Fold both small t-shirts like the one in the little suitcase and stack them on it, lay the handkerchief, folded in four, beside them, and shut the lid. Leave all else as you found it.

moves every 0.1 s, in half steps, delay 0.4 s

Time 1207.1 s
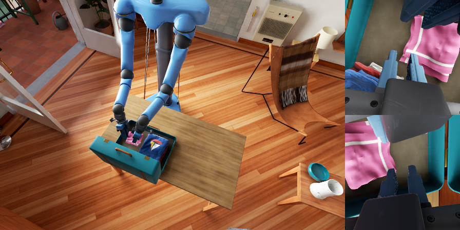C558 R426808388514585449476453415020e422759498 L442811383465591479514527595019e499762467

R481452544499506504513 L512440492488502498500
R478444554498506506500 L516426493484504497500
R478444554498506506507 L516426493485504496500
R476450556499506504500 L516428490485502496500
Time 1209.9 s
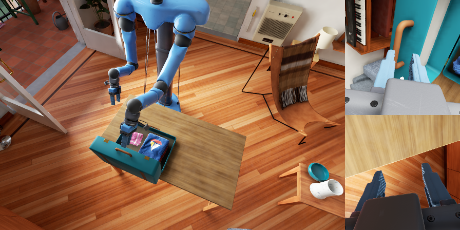C558 R400791454495587451467453418060e423780549 L445731341475577441529564571025e489724439

hold
hold
L497500500
hold
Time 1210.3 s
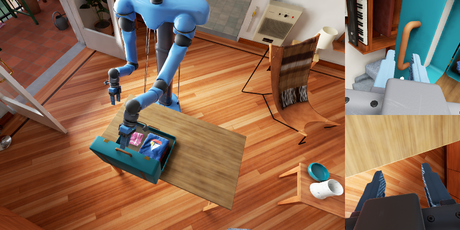C558 R400791454495587451467453418060e423780549 L445730339476577441529564571025e489722438

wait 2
L496512489
L492524478
L491528477
L491526479
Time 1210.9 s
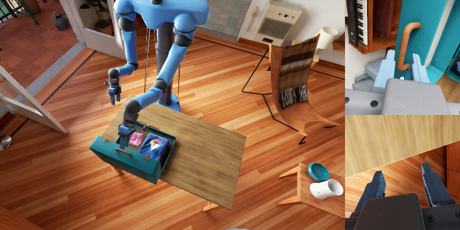C558 R400791454495587451467453418060e423780549 L444730339476577441529564571025e489722438

L493520484
L496516489
R499498502500502500500 L498510493
L498504496
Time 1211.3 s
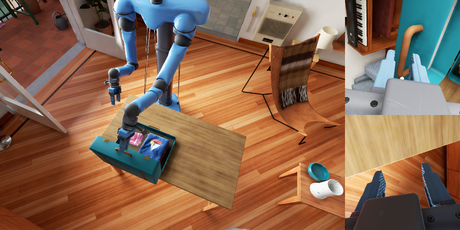C558 R400791454495587451467453418060e423780549 L443735335476577441529564571025e488719437

R500500500
hold
L500500500500500500497
hold
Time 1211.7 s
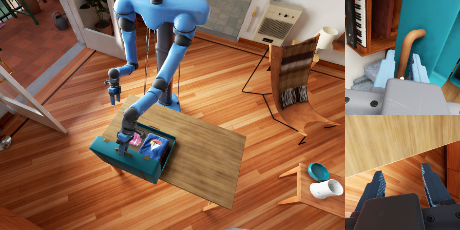C558 R400791454495587451467453418060e423780549 L442739333476577441529564571025e488717437

hold
L500498500500500500497
hold
L502500501500500500497
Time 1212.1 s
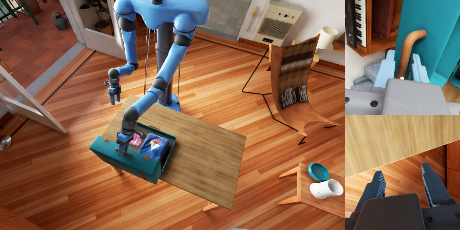C558 R400791454495587451466453419060e423780549 L441739332476577441529564571024e488717437

hold
L500500500500500500497
hold
L500498500500500500497
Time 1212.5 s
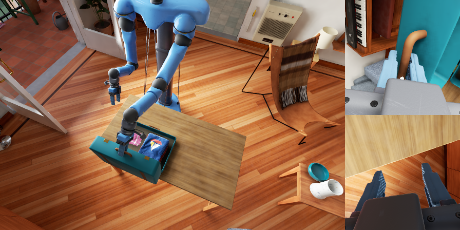C558 R400791454495587451466453419060e423780549 L441739332476577441529564571017e488716437

hold
L498496499499500502497
hold
hold
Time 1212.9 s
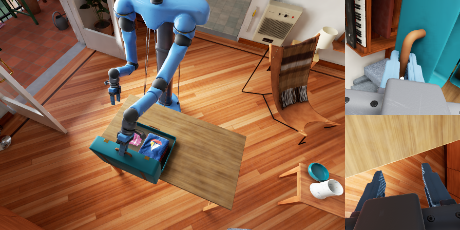C558 R400791454495587451466453419060e423780549 L442739332476577441529564571012e488717437

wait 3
L502494504
L504494514
L509492523497500500500
L513492532496500502500
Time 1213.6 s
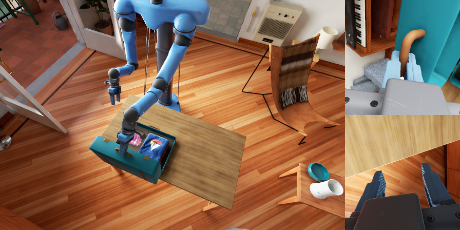C558 R400791454495587451466453419060e423780549 L442739332476577441529564571012e488717437

L515492539
L516492543497500500500
R502498501 L518494547496500502500
L520494548
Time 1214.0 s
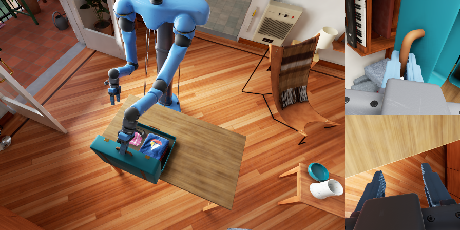C558 R400791453495587452466453418060e423780549 L443739335475576440529565570012e489722438

L520496551497500500500
L521498552496500502500
L522500555496500502500
L522504555496500502500
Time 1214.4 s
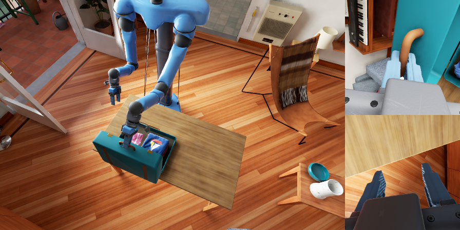C558 R400791454495587452466453418060e423780549 L446738343474574438528567568012e491734444

L523506553496500502500
L521506549497500500500
L515504531500500500507
L507498511500500500500
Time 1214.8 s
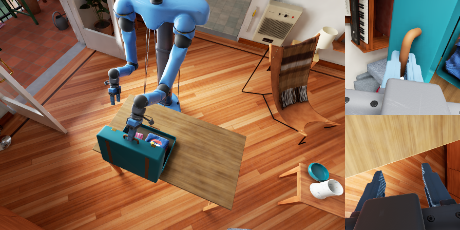C558 R400791454495587452466453418060e423780549 L451739355473572435527570566012e494745450

L503496503
hold
hold
hold
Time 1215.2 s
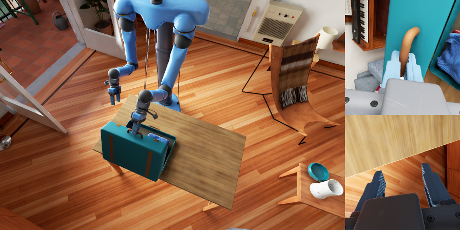C558 R400791454495587452466453418060e423780549 L454741364472570434526572564012e497753457

hold
L510500516497500500500
L515506531
L519512542497500500500
L521516549496500502500
L523520553496500502500
L525524555496498499500
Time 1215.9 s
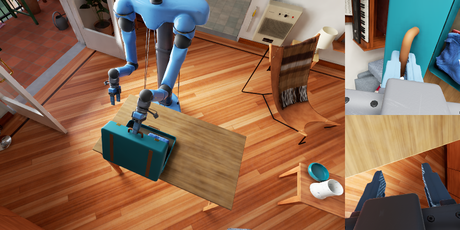C558 R400791454495587452466453418060e423780549 L455742366472569433526573564012e497754458

L526526553494498500500
L524528552496500502500
L523532551497500500500
L522534548496500502500
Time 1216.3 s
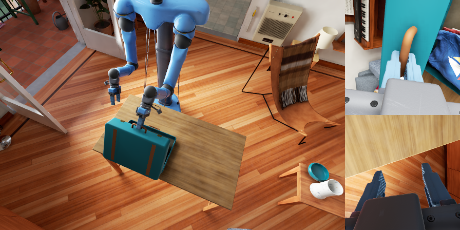C558 R400791454495587452466453418060e423780549 L459746377471566431525575561012e501762467

L521538546496500502500
L522540545494500500500
L521542544
L520544541497500500500
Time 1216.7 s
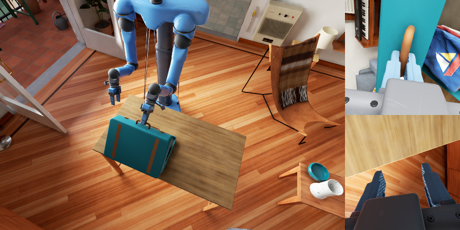C558 R400791454495587452466453418060e423780549 L464753388470563428524578558012e507771479

L519546540494500500500
L519550537494500500500
L517552535494500500500
L517554533496498499500
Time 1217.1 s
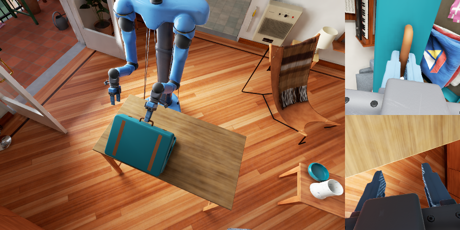C558 R400791454495587452466453418060e423780549 L468762398469560426522580556012e514777494

L515552529496498499500
L515552526496500499500
L512552523496500499500
L512550520496500499500
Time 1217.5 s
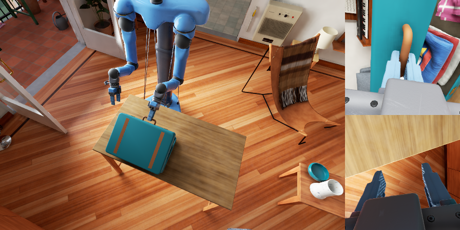C558 R400791454495587451466453419060e423780549 L471772406468556424521583552012e522780510

L510548516497500500500
L510542513497500500500
L509538511
L506534508497498497500
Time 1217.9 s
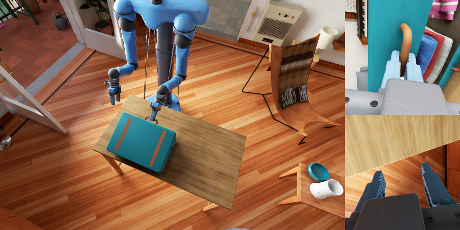C558 R400791454495587451466453419060e423780549 L474783411467553422520585549012e528780522

L505522504
hold
hold
L503518503
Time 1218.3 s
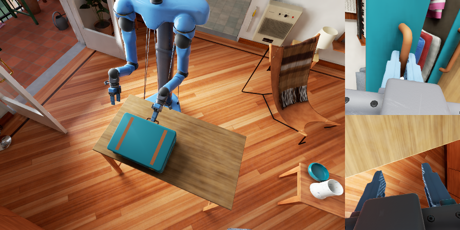C558 R400791454495587451466453419060e423780549 L475792415466551421519586548012e532779529

L506532505498500499500
L506536505497500500500
L506532505497500500500
L505530504
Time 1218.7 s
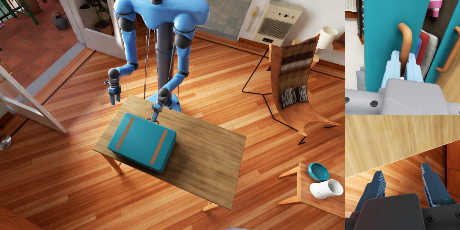C558 R400791454495587451466453419060e423780549 L475794415467550420519586547012e533778530

L505528504498500499500
L503522503
L504520501498500499500
L504518501
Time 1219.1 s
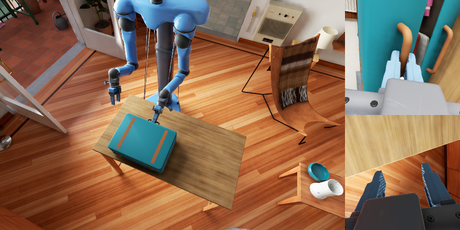C558 R400791454495587451466453419060e423780549 L476801417466548419518587545012e535778533

L503514500
L503512500500498497500
L503508500
hold
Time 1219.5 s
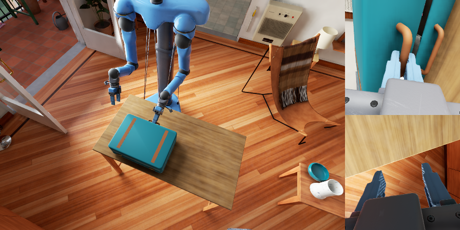C558 R400791454495587451466453419060e423780549 L476806418465547419517588544012e536777535

hold
hold
L503504500498500499500
L503508500
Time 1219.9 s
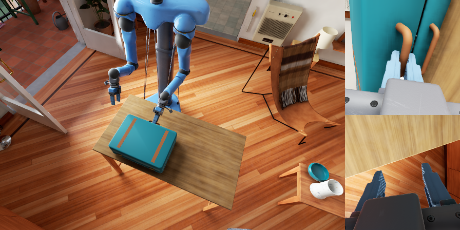C558 R400791454495587451466453419060e423780549 L476808418466547419517588544012e536777535

L503508500
L503506500
hold
hold
L501504498501500498514
